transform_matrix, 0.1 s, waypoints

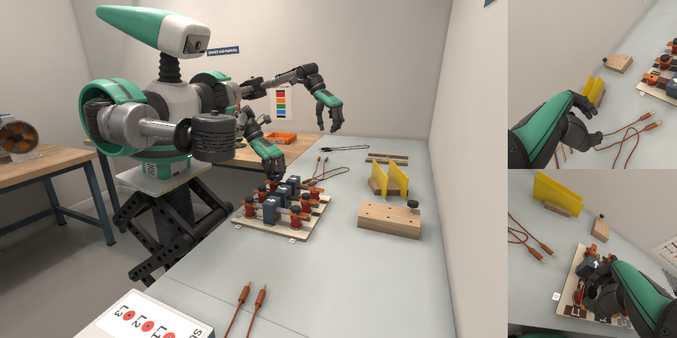R 343 116 869, 0 0 -100, 97 -23 0, 18, tips 15 30 124, 24 62 125, 6 64 125, -10 43 56, -22 42 51. L 462 332 992, 0 0 -100, -94 34 0, 32, tips 15 -24 125, 23 -70 125, 6 -70 125, -10 -40 66, -22 -39 59. Base. Camera 701 -630 1216, -47 81 -36, 88 48 -6
right matrix: 0.231 0.973 0.003 0.343 0.973 -0.231 0.000 0.116 0.001 0.002 -1.000 0.869; gripper: 0.018; thumb: 0.015 0.030 0.124; index: 0.024 0.062 0.125; middle: 0.006 0.064 0.125; ring: -0.010 0.043 0.056; little: -0.022 0.042 0.051
left matrix: -0.338 -0.941 -0.003 0.462 -0.941 0.338 0.002 0.332 -0.001 0.003 -1.000 0.992; gripper: 0.032; thumb: 0.015 -0.024 0.125; index: 0.023 -0.070 0.125; middle: 0.006 -0.070 0.125; ring: -0.010 -0.040 0.066; little: -0.022 -0.039 0.059
base: 0.000 0.000 0.000

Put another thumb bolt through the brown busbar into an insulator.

right matrix: 0.417 0.909 0.012 0.342 0.909 -0.417 -0.010 0.116 -0.004 0.015 -1.000 0.869; gripper: 0.004; thumb: 0.016 0.045 0.120; index: 0.023 0.056 0.123; middle: 0.006 0.055 0.122; ring: -0.011 0.044 0.055; little: -0.021 0.041 0.053
left matrix: -0.348 -0.937 0.004 0.462 -0.937 0.348 0.001 0.333 -0.002 -0.003 -1.000 0.992; gripper: 0.030; index: 0.023 -0.070 0.126; little: -0.021 -0.039 0.059
